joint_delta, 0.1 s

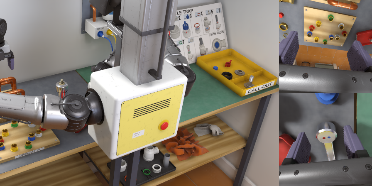R joints 105 19 -117 134 69 -72 119, 357 -48 53, 28 -1 -96, -1 -100 0, 64. L joints 114 68 -91 113 107 -105 47, 430 359 277, 0 0 -100, 0 -100 0, 94. Torso joints 385. Camera -998 779 1172, 65 -51 -56, -56 -82 11

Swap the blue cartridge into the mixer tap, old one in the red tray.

R552510547483616505439500 L501500500499500499500500 T499
